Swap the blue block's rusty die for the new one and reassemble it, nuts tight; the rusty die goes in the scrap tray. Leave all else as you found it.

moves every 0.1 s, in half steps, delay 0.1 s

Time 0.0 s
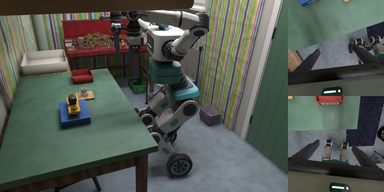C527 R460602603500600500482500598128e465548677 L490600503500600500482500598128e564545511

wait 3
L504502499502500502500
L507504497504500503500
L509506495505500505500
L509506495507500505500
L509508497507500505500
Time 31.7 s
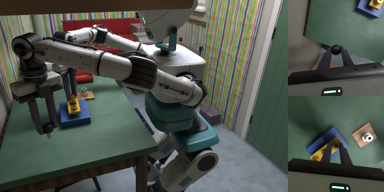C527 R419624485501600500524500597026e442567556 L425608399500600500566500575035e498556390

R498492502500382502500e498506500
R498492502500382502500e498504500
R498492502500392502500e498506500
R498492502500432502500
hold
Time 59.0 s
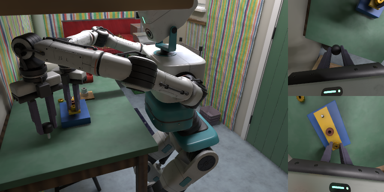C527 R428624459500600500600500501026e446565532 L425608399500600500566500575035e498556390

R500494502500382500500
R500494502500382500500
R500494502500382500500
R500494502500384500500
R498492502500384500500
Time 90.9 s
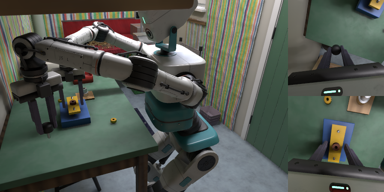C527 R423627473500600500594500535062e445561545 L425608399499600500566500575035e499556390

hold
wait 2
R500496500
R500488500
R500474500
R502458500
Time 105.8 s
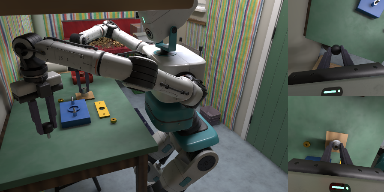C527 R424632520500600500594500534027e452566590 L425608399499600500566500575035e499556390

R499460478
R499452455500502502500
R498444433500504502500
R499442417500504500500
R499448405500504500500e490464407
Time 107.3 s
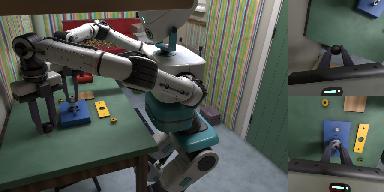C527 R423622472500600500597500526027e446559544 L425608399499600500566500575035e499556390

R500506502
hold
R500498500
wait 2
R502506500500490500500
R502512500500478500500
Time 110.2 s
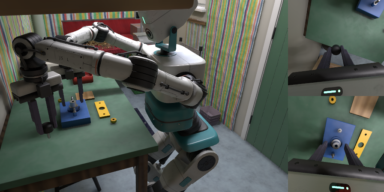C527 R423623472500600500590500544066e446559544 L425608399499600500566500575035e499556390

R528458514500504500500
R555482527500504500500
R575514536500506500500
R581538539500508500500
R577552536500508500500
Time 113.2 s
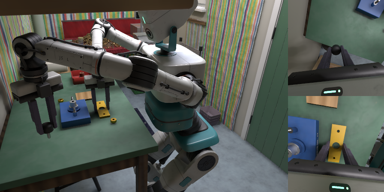C527 R452641486500600500594500534048e445559559 L425608399499600500566500575035e499556390

R498454498
R494440497
R485424494e516472500
R472416487e517472493
R453424476e510482477
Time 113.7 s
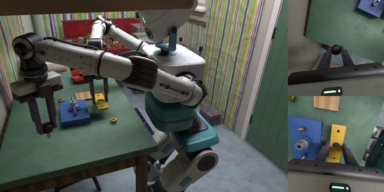C527 R449625485500600500594500534048e449553559 L425608399499600500566500575035e499556390

R434442469e503492466
R421466463e497504455
R415488462500498502500e492516450
R424506468e489520454
R443518475e491520464
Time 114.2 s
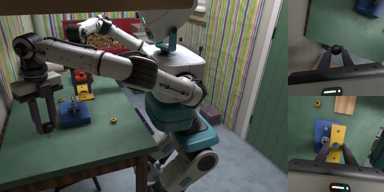C527 R430615476501600500594499535048e448555547 L425608399499600500566500575035e499556390

R464522484e493516479
R481520491e495512491
R492510497e498506498
Re500502500
hold
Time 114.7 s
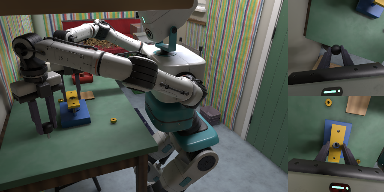C527 R423620473500600500594500535048e446558544 L425608399499600500566500575035e499556390

hold
R502504500
R502512500
R500516500
R500514500
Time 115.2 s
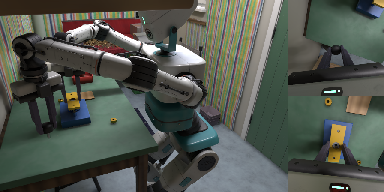C527 R423623473500600500594500535048e446559544 L425608399499600500566500575035e499556390

hold
hold
hold
hold
R500504500
R500512500
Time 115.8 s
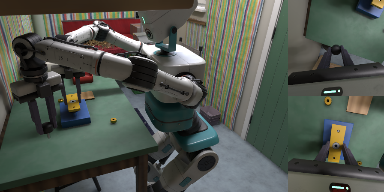C527 R423625472500600500594500535048e445560544 L425608399499600500566500575035e499556390

R502514500
R502510500
hold
hold
R500500500500500500513
hold
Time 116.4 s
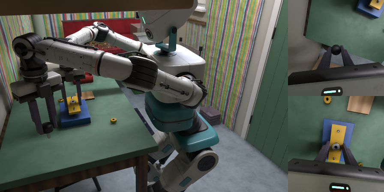C527 R423627473500600500594500535048e445561545 L425608399499600500566500575035e499556390

hold
hold
hold
R500494500
R500484500
R502472500
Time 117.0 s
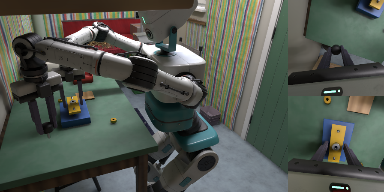C527 R423626472500600500594500535061e445560544 L425608399499600500566500575035e499556390

R504464501500498500500
R521462495500488500500
R543468486500474500500
R570484479500458500500
R587504473500448500500e508488489
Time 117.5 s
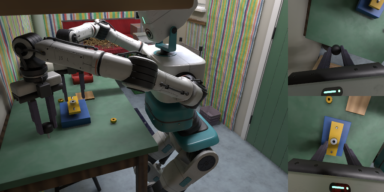C527 R430618470500600500588500548061e447557543 L425608399499600500566500575035e499556390

R593516472500444500500
R593524472500444498500
R591532472500444498500
R589536473500444500500
R581538476500444500500
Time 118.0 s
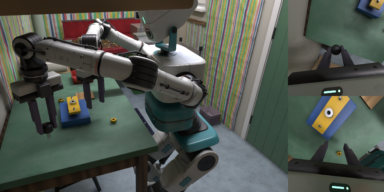C527 R455624463499600500551500586061e448557537 L425608399499600500566500575035e499556390

R568540480500446498500
R547536485500454498500
R528532490500466498500
R513518496
R504506501500496500500
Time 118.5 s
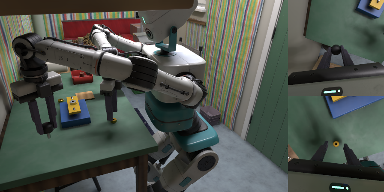C527 R469634459500600500511500599061e448562530 L425608399499600500566500575035e499556390

hold
hold
hold
hold
R500510500500500500483e500498502
R500520502e498502502
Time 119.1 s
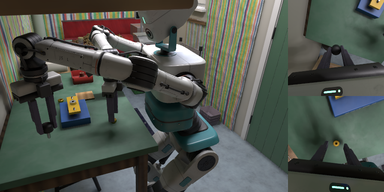C527 R469635459500600500511500599061e448562530 L425608399499600500566500575035e499556390

R500526502e496508501
R500526502
R502520500
R502512500
R500506500
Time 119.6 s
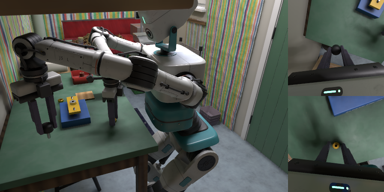C527 R470640459500600500511500599044e447564530 L425608399499600500566500575035e499556390

hold
hold
hold
R500498500498500500472
hold
R500500500
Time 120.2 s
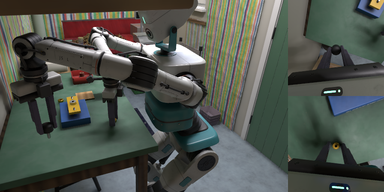C527 R469640459500600499511501599044e446564530 L425608399499600500566500575035e499556390

hold
hold
hold
R500494500
R500486500
R494474501500496500500
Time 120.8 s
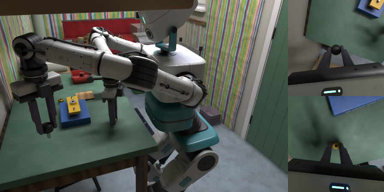C527 R469640459500600499511501599026e447564531 L425608399499600500566500575035e499556390

R480464501500486500500
R460454500500474500500
R439448501502462500500
R425448502502456500500
R415450503500454500500
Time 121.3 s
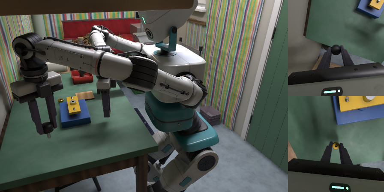C527 R459628459501600500487500599026e446563533 L425608399499600500566500575035e499556390

R406454504500454502500
R404458503500454502500
R411472500500454502500
R423490500500454502500
R445506502500458502500
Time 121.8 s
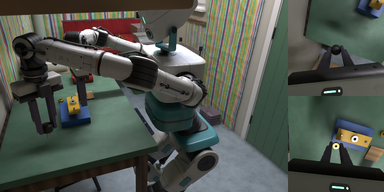C527 R434618460501600500447501585026e445566532 L425608399499600500566500575035e499556390

R472518500500466502500
R490518498500478502500
R498508500
hold
hold
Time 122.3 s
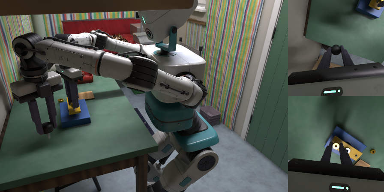C527 R428621460500600500430500571026e445568532 L425608399499600500566500575035e499556390

R500500500
R500504500
R500512500
R500514500
R500512500
hold
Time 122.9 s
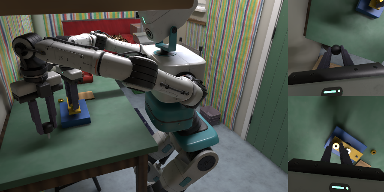C527 R428623460500600500430500571026e444570532 L425608399499600500566500575035e499556390

hold
R500502500500548500500e504488501
R500502500500596500500
R500502500500612500500
R500502500500614500500
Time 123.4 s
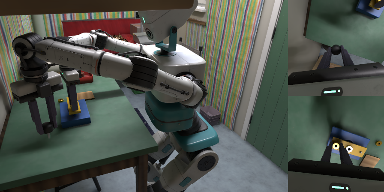C527 R428623460500600500479501598026e445567532 L425608399499600500566500575035e499556390

R500502502500614500500
R500502502500614500500
R500502502500614500500e508480499
R500502502500614500500
R500502502500614500500
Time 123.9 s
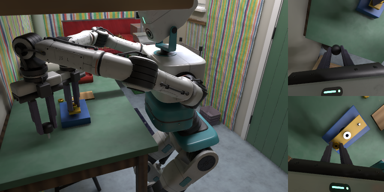C527 R428623459500600499570501572026e447563532 L425608399499600500566500575035e499556390

R500502502500614500500
R502502502500614500500
R502502502500614500500
R502502502500614498500e510480498
R502502502500614498500
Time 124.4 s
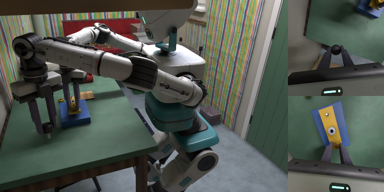C527 R428623459500600500596500472026e449558532 L425608399499600500566500575035e499556390

R502502502500614500500
R502502502500614500500
R502502502500614500500
R502502502500614500500
R504502503500614500500e517478493
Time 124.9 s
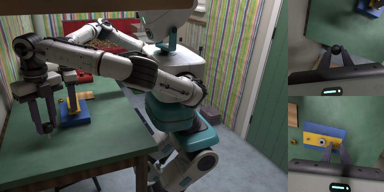C527 R428623459499600500519500402026e452554531 L425608399499600500566500575035e499556390

R504502503500614500500
R504502501500612500500
R502502500500612500500
R502502500500614500500e522478489
R502502500500606500500
